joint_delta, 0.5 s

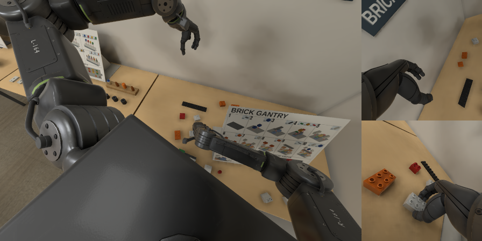R joints 54 8 -103 100 15 -67 72, 358 134 798, 0 0 -100, 79 61 0, 26, tips 13 18 104, 20 57 105, 6 57 105, -9 33 53, -18 33 48. L joints 130 73 -121 114 84 -60 33, 511 310 1125, 0 0 -100, -98 18 0, 45, tips 12 -10 104, 20 -68 105, 5 -68 105, -8 -34 55, -18 -33 50. Torso joints 763. Base. Camera 105 42 1415, 38 29 -88, 61 -79 0

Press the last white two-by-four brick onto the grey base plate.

R526507508537533493472485t503522494i499489497m499489496r500500497l500500497 L500500500500500500500501t500500500i500500500m500500500l501500500 B500500500
